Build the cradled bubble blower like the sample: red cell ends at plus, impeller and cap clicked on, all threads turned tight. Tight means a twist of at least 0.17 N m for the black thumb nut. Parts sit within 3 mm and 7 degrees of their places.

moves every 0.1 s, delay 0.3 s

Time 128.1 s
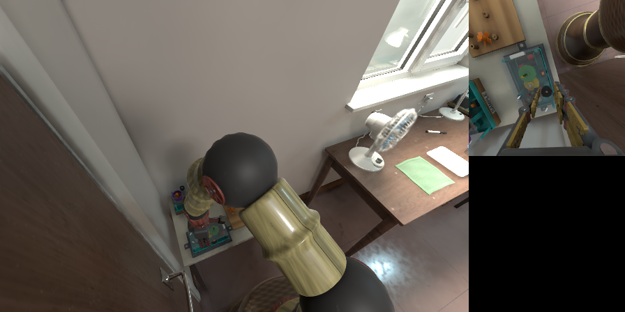C547 R470718332500600500534500406032e505557297

R501498499499445500500
R501498499500449501481
R501498500500468501500
R501498499500488500500
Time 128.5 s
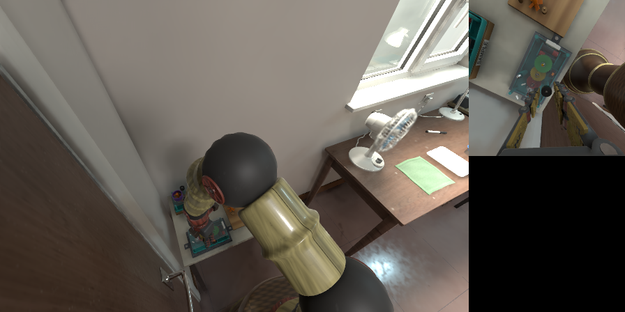C547 R470718332500600500586499450032e505557297

R501499499500498500500
hold
hold
R501498499
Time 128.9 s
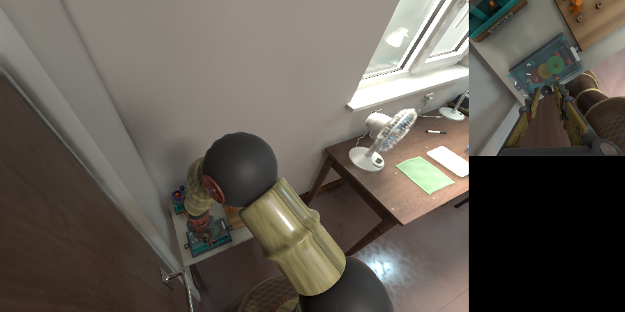C547 R470718332500600500599500486026e505557297

hold
hold
hold
R501498499500503500500
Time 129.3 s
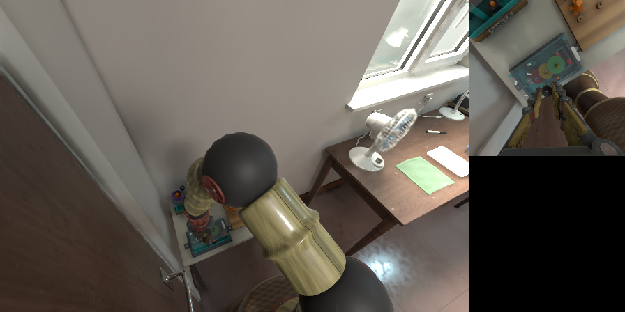C547 R470718332500600500599500486022e505557297

R501498499500522500500
R501499499500542500500
R501499499500553500500
R502499499501554500500
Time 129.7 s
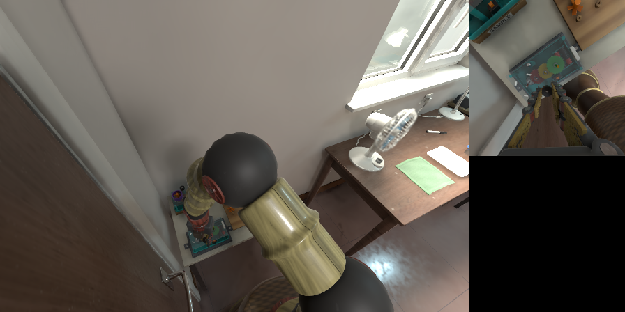C547 R470718332500600500598500482022e505557297

R502499499501555500500
R502499499500555500500
R502499499500555500500
R502499499500554500500
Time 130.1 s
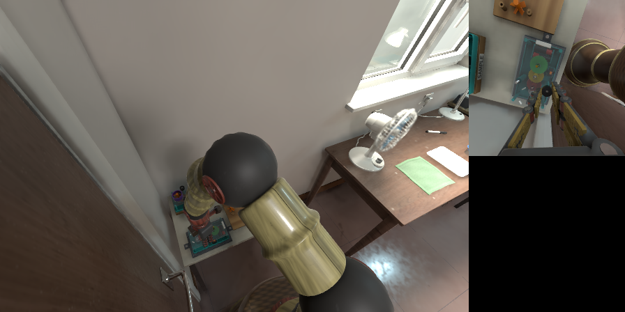C547 R470718332500600500551501414022e505557297

R502499498500554499500
R502499498500555499500
R501499498500555500500
R501499498500555500500
